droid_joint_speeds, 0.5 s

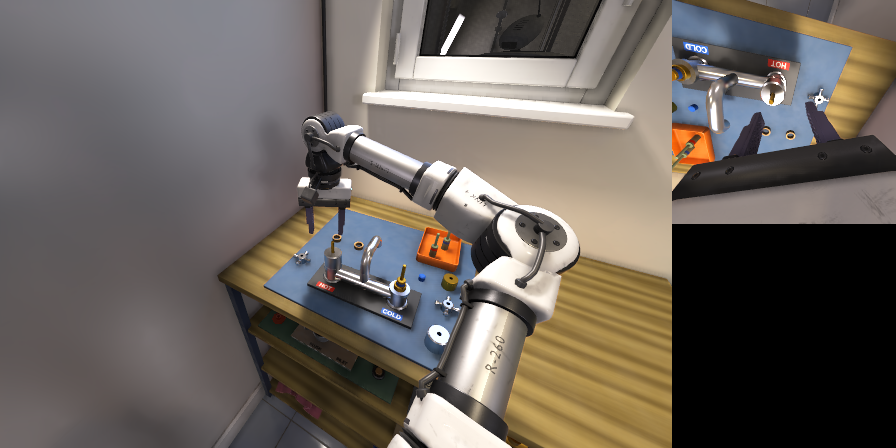R joints 31 108 -77 93 -71 101 56, 721 165 171, 0 0 -100, -18 98 0, 59. Torso joints 498. Base. Camera 255 21 526, 79 20 -58, 25 -97 0

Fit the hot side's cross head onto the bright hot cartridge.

[-0.41, -0.18, -0.19, -0.32, -0.23, -0.10, -0.41, 0.47, 0.000, 0.000, 0.000, 0.000]
